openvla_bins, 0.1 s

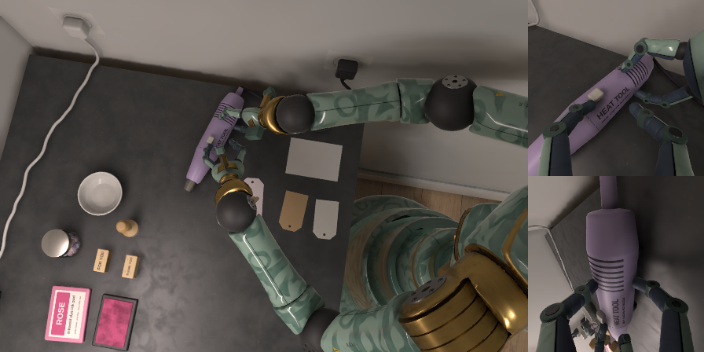R -66 -104 954, -69 0 72, 65 42 63, 29, tips 0 -21 96, 0 19 96. L -78 -58 926, -19 -68 71, 97 -23 4, 30, tips 0 18 96, 0 -23 97. Camera 954, -1 -19 -98

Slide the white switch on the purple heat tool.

128 128 128 128 128 128 44 128 128 128 128 128 128 128 127 128 128 128 128 31 128 128 128 128 128 128
